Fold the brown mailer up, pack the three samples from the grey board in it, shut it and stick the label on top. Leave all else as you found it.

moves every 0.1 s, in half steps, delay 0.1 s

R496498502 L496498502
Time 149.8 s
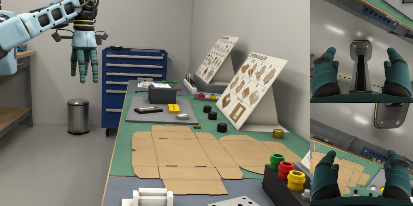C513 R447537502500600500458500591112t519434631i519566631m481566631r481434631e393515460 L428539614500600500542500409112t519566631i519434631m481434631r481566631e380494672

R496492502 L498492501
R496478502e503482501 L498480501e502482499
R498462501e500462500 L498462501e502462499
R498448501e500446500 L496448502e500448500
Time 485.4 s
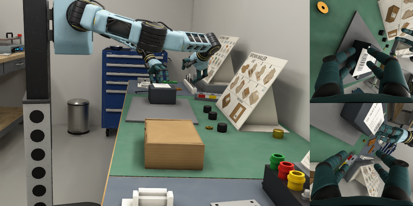C513 R544548632479564574441431543065t519459632i519541631m481540631r481460631e496507543 L512565663544567440540425447023t518520631i519480631m481480631r481520631e430503740

Lt500495500i500505500m500506500
Lt500495500i500505500m500506500r500495500
Lt500495500i500505500m500505500r500495500
Lt500495500i500505500m500506500
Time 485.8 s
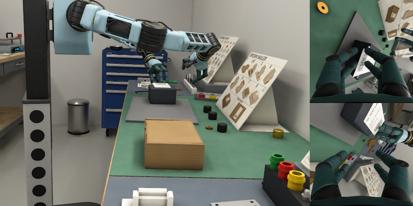C513 R544548632479564574442431543065t519459632i519541631m481540631r481460631e496507543 L512565663544567440540425447010t518513631i519486631m481487631r481514631e430503740

Lt500495500i500505500m500506500r500495500
Lt500495500i500505500m500506500r500495500
Lt501500500i500505500m500501499
Lt500501500i500505500r500495500
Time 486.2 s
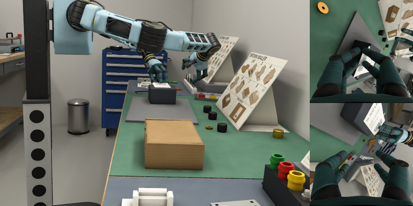C513 R544548632479564574441431543065t519459632i519541631m481540631r481460631e496507543 L512565663544567440540425447000t519508631i519492631m481491632r481508631e430503740

Lt500498500i500501500m500503499r500499500
Lt500494498i500505497m500509497r500495497
Lt500491496i500509495m500514494r500491495
Lt500491496i500511494m500516493r500489494
hold
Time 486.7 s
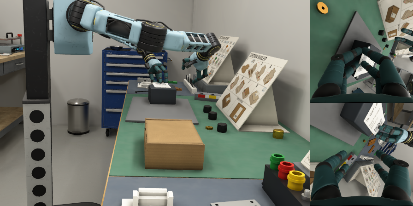C513 R544548632479564574441431543065t519459632i519541631m481540631r481460631e496507543 L512565663544566440540425447000t519507631i519495630m481491631r481506630e430503740

Lr500491496
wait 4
L498498499
L498488499
L498474499
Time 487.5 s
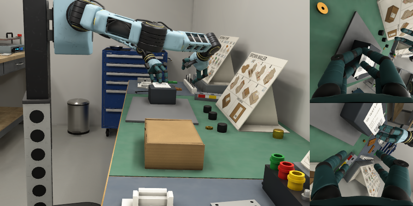C513 R544548632479564574442431543065t519459632i519541631m481540631r481460631e496507543 L512565663544566440540425447000t519507631i519495630m481492631r481505629e430503740

L496452501
L494434505
L495420509
L493412510r500490495
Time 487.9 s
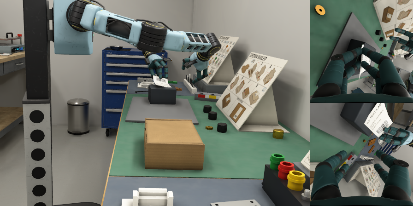C513 R545548632479564574442431543065t519459632i519541631m481540631r481460631e496507543 L512556664544567440540425447000t519506630i519495630m481494631r481506630e428500741

L493410508
L495414509
L494436505500502500500
hold
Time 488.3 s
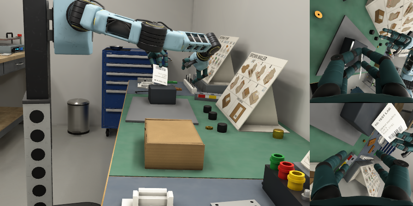C513 R544548632479564574442431543065t519459632i519541631m481540631r481460631e496507543 L511543665544567440540426447000t519506630i519495630m481494631r481506630e425496743

hold
L498496499t500495498i500506497m500508496r500494497
Lt500499499i500501499m500503498r500499499
Li500501499
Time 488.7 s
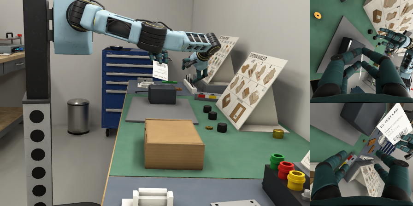C513 R544548632479564574442431543065t519459632i519541631m481540631r481460631e496507543 L511541666544567440540426446000t519506630i519494630m481494631r481506630e425495743

hold
hold
L499500498
hold
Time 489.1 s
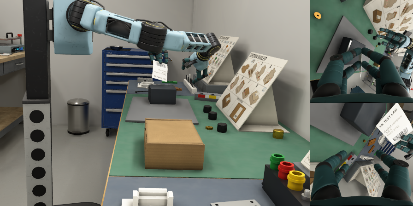C513 R544548632479564574441431543065t519459632i519541631m481540631r481460631e496507543 L511541665544567440540425446000t519507630i519493630m481494630r481507630e425495743

hold
hold
R501500475494490492500t500504500i500495500m500496500r500505500 L514464481505498491500
R505500454487480486500 L532430463509498482500e537466486
R510500432483470480500t500504500m500495500r500505500 L544402448512496474500
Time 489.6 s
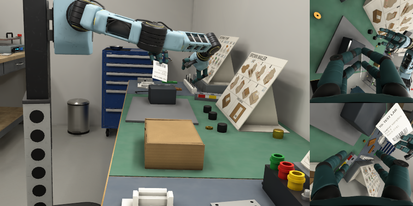C513 R545548630478566572439433543062t519461632i519539631m481538631r481461631e496506542 L512539664545566440538425446000t519507630i519493630m481494630r481507630e427494742

R510500424480466477500t500504500i500495500m500495500r500505500 L550392442515496471500r500497499
R511502422480466477500t500505500i500495500m500495500r500505500 L550390442515496471500
R510502424478466477500t500505500i500495500m500495500r500505500 L552390444513496470500
R509502426478466477500t500505500i500495500m500495500r500505500 L555392449513496470500t500498499i500503499m500504498
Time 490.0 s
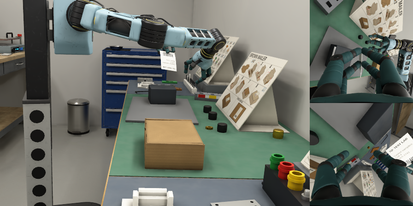C513 R547549618475575561425445537051t519466632i519533631m481533632r481467631e497503541 L521523656556564447528425440000t519507630i519493630m481494630r481507630e436486738

R507500425478466477500t500505500i500495500m500494500r500505500 L557398456512496474500
R507500425478466477500t500506500i500495500m500494500r500505500 L557426461508496479500
R507500425480466477500t500506500i500494500m500494500r500506500 L558460459t500498500m500504499e551476453
R509502426480466477500t500506500i500494500m500494500r500506500 L551504440
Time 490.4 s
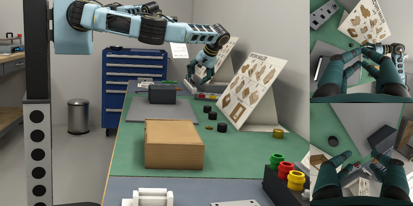C513 R548549608475584549414458529041t519472632i519529631m481528632r481472631e496500540 L529509650564559451520426436000t519507630i519493630m481494630r481507630e442481733

R509502428480466477500t500506500i500494500m500494500r500506500 L541534418
R507502425478466477500t500506500i500494500m500494500r500506500 L533556401501500498500
R507500425478466477500t500506500i500494500m500494500r500506500 L528564391
R507500425478466477500t500507500i500494500m500494500r500506500 L527566387
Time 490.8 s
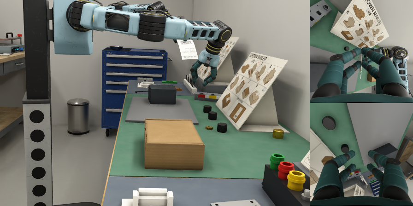C513 R550550594479592533405474514024t519480632i519521631m481520632r481479631e495497536 L538513636566558452519426436000t519507631i519493630m481494631r481507630e454482720

R507502427478466477500t500507500i500494500m500494500r500506500 L527566387
R507502427478466477500t500507500i500494500m500494500r500506500 L527568387
R507502427478466477500t500507500i500494500m500494500r500506500 L526568389e550538394
R507502427480466477500t500507500i500494500m500494500r500506500 L524568388e540538393
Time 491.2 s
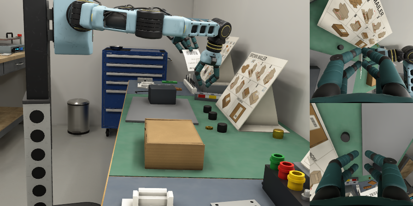C513 R552551581487597518401487498009t519489632i519514631m481513632r481486631e493495531 L543523618566558452519426436000t519507631i519493630m481494631r481507630e464487705

R507502427480466477500t500506500i500494500m500494500r500506500 L525568388
R507502427480466477500i500494500m500494500r500506500 L525570388
R506500431480468477500t500502499m500497499r500503499 L525564395
R502500451484476483500t500506497i500491496m500491496r500508496 L516546423
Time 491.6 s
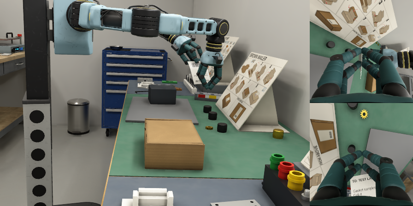C513 R554551571495600507402497482000t519495632i519509632m481507632r481492631e490495527 L548533602566558452519426436000t519507631i519493630m481494631r481507630e468492692

R500500473t500504498i500495498m500495498r500504498 L506526458
Rt500504498i500494497m500494498r500505498
hold
hold
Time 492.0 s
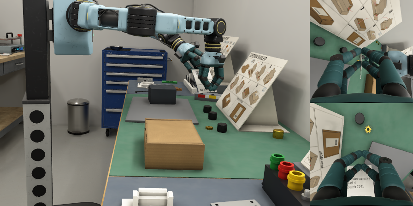C513 R555552564503600501404503472000t519495631i519508632m481506631r481493631e488494524 L550538592566558452519426436000t519507631i519493630m481494631r481507630e469496681

hold
Rm500495497
Rt500503498i500495497
R498498499
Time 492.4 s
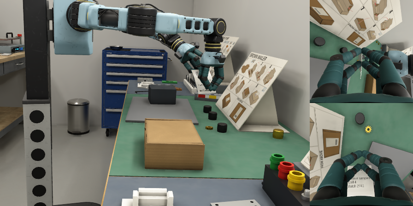C513 R555552564503600500404503472000t519495631i519508631m481506631r481493631e488494524 L550539592566558452519426436000t519507631i519493630m481494631r481507630e469496680

Ri500495498m500496498
Rr500504498
hold
Ri500495498
Rt500502499
Ri500496498
hold
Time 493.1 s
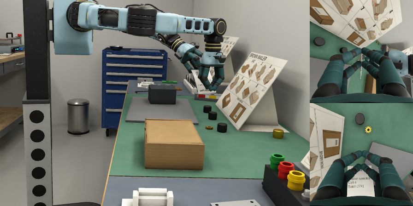C513 R555552564502600500404502472000t519495631i519508631m481506631r481493631e488494524 L550539592566558452519426436000t519507631i519493630m481494631r481507630e469496680

B499499499
B499497499
B498495498
Rm500496498 B497494497
B496493496
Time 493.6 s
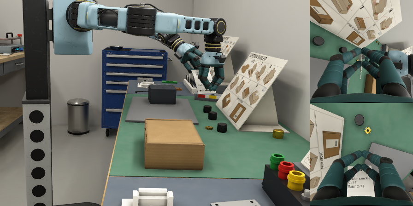C513 R555552562502600500404502472000t519495631i519508631m481506631r481493631e487494521 L550539591566558452518426436000t519507631i519493630m481494631r481507630e469496678

R496498501 B496492496
B496491496
Rr500503498 B496491495
Rt500502499 B495490495
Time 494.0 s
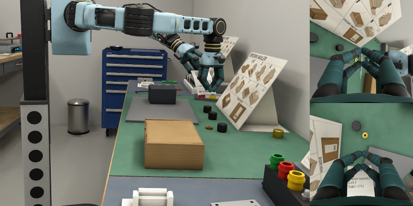C513 R553552557503600500404503473000t519495631i519508631m481506631r481493631e485494518 L549539586565558451518426436000t519507631i519493630m481494631r481507630e469496675

B495490495
B495490495
Rm500497498 L496498501 B496491495
B496492495
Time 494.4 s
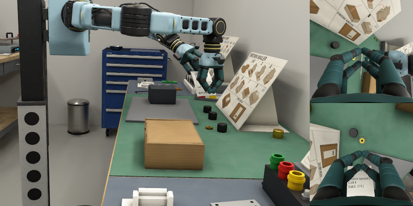C513 R552552550502600500403502475000t519495631i519508631m481506631r481493630e483494512 L548539579565558450517426435000t519507631i519493630m481494631r481507630e469496669

B496493496
Ri500497498 B497493497
B497494497
B498496498
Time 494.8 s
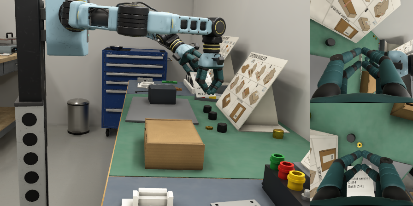C513 R550552545502600500403502476000t519495631i519508631m481506630r481493630e481494508 L547539574564558449516426435000t519507631i519493630m481494631r481507630e469496665

B499498498
hold
B499499500
B499498500
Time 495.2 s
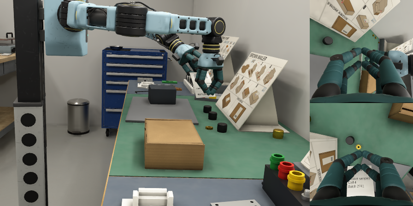C513 R550552543503600500403503476000t519495631i519508630m481506630r481493630e481494506 L546539572564558449516426435000t519507631i519493630m481494631r481507630e469496664

B498496498
B498495497
B497493496
B496492496
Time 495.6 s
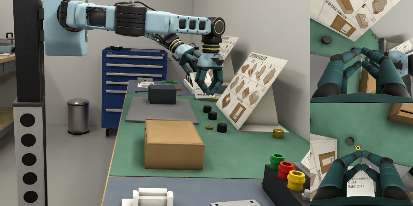C513 R549552540503600500403502477000t519495631i519508630m481506630r481493630e480494503 L546539569563558449515426435000t519507631i519493630m481494631r481507630e469496661

B495491496
B495491496
B496491495
B496491495
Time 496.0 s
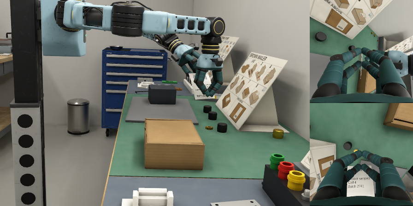C513 R547552535503600500402502478000t519495631i519508630m481506630r481493630e477494498 L544539564563558448514426435000t519507631i519493630m481494631r481507630e469496656

B495490495
B495490495
B496491495
B496493496
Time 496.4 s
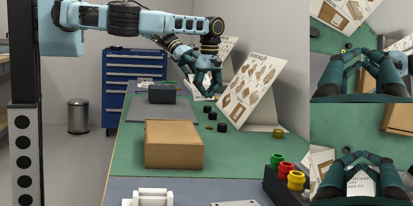C513 R546552529502600500402502479000t519495631i519508630m481506630r481493630e476494494 L543539558562558447514426435000t519507631i519493630m481494631r481507630e468496652

B497494497
B497495497
B498496498
B499497499
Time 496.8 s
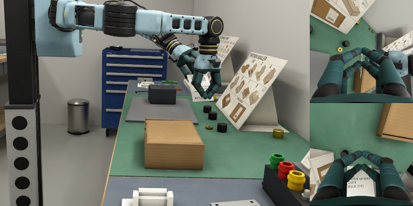C513 R544552524502600500402502480000t519495631i519508630m481506630r481493630e473494490 L542539553561558446513426434000t519507631i519493630m481494631r481507630e468496648

hold
B500499499
B499498499
B498496498
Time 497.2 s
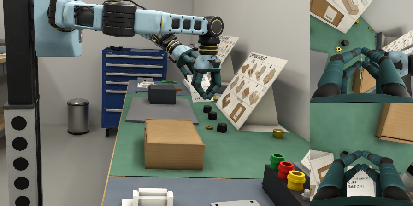C513 R544552523502600500402502480000t519495631i519508630m481506630r481493630e473494490 L542539552561558446513426434000t519507631i519493630m481494631r481507630e468496647

B497495497
B496493496
B496492496
B496491496
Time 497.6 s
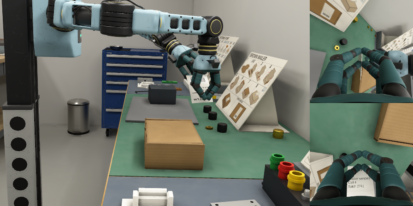C513 R543552519503600500402502481000t519495631i519508630m481506630r481493630e471494485 L541539548561558446512426434000t519507631i519493630m481494631r481507630e468496643

B496491495
B495491495
B495491495
B495490495
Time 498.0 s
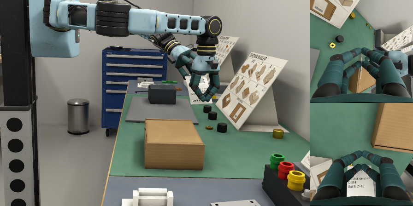C513 R541552513502600500402502483000t519495631i519508630m481506630r481493630e469494480 L539539542560558445511426434000t519507631i519493630m481494631r481507630e468496638

B496490495
B496491496
B496493496
B497494497
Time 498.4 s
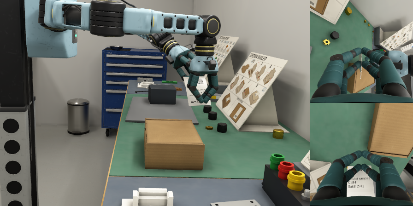C513 R539552508503600500401503484000t519495631i519508630m481506630r481493630e467494477 L537539537560558444511426434000t519507631i519493630m481494631r481507630e467496634

B498495497
B498496498
hold
hold
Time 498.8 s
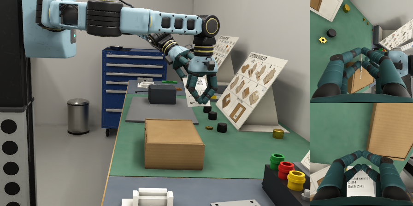C513 R537552504503600500401502485000t519495631i519508630m481506630r481493630e465494474 L536539534559558444510426434000t519507631i519493630m481494631r481507630e467496632

B500499499
B499497499
B498496498
B497494497
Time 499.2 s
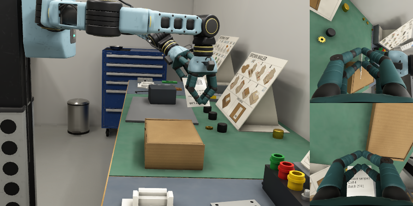C513 R537552504502600500401502485000t519495631i519508630m481506630r481493630e465494472 L536539533559558444510426434000t519507631i519493630m481494631r481507630e467496630

B497493496
B496492496
B496492496
B495491496
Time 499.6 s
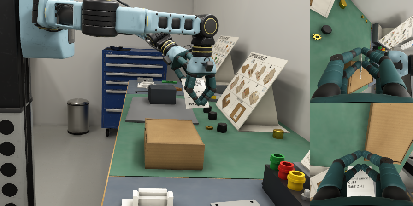C513 R535552498502600500401502486000t519495631i519508630m481506630r481493630e462494468 L535539527558558443509426434000t519507631i519493630m481494631r481507630e466496626

B495490495
B495490495
B496490495
B496491495
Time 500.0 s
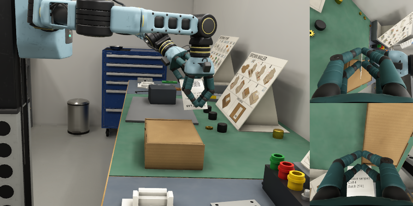C513 R533552493503600500401502487000t519495631i519508630m481506630r481493630e460494464 L533539522558558442508426434000t519507631i519493630m481494631r481507630e466496622

B496491495
B496492496
B496493497
B497495497
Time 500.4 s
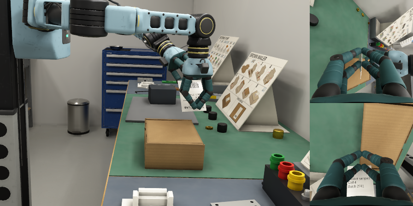C513 R531552487502600500401502488000t519495631i519508630m481506630r481493630e458494459 L531539516557558442508426434000t519507631i519493630m481494631r481507630e465496617

B498496498
hold
hold
B499499499
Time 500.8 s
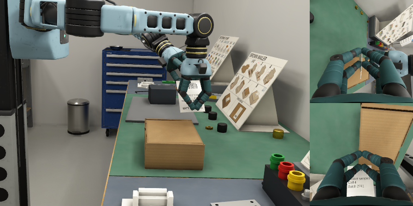C513 R530552485503600500401503489000t519495631i519508630m481506630r481493630e456494457 L530539514557558441507426433000t519507631i519493630m481494631r481507630e465496615

B499498498
B498496498
B498495498
B497493497
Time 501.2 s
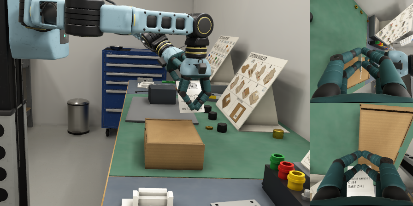C513 R529552483503600500401502489000t519495631i519508630m481506630r481493630e455494455 L529539512556558441507426434000t519507631i519493630m481494631r481507630e465496613

B496492496
B496491495
B495491495
B495491495
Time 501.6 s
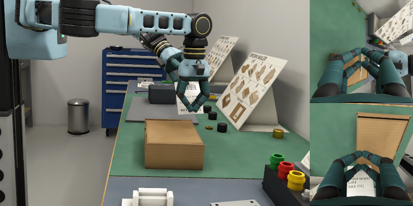C513 R527552478502600500400502491000t519495631i519508630m481506630r481493630e453494451 L528539507556558440506426433000t519507631i519493630m481494631r481507630e464496608

B495491495
B496490495
B496490495
B496491496
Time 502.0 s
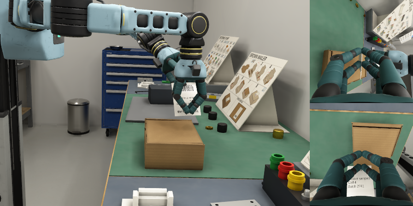C513 R524552473503600500400503492000t519495631i519508630m481506630r481493630e450494447 L525539502555558440505426433000t519507631i519493630m481494631r481507630e463496604

B496492496
B496493496
B497495497
B498496498
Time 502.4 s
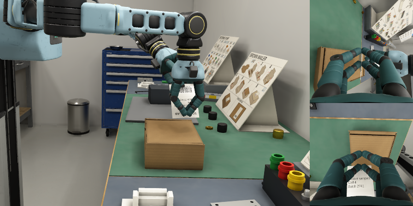C513 R522552467502600500400502493000t519495631i519508630m481506630r481493630e447494442 L523539496554558439504426433000t519507631i519493630m481494631r481507630e462496599

hold
hold
B499499499
B498496498
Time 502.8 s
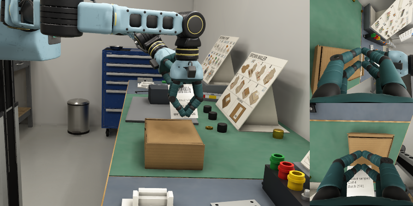C513 R521552466502600500400502493000t519495631i519508630m481506630r481493630e447494441 L523539495554558439504426433000t519507631i519493630m481494631r481507630e462496598

B497494497
B496492496
B496492495
B496491496
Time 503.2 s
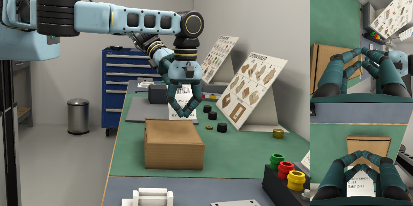C513 R520552463503600500400502494000t519495631i519508630m481506630r481493630e445494439 L521539492553558438504426433000t519507631i519493630m481494631r481507630e462496596

B497493497
B497494497
hold
hold
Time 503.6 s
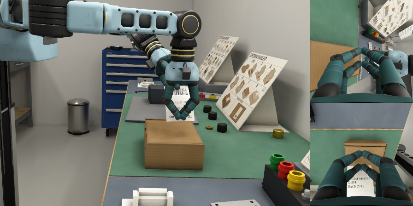C513 R517552458502600500400502495000t519495631i519508630m481506630r481493630e443494435 L520539487553558438503426433000t519507631i519493630m481494631r481507630e461496592

hold
hold
hold
hold
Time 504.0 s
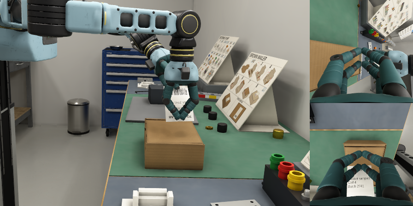C513 R517552458502600500400502495000t519495631i519508630m481506630r481493630e442494435 L519539487553558438503426433000t519507631i519493630m481494631r481507630e461496592

hold
hold
hold
R490498494500502500500 L492498494
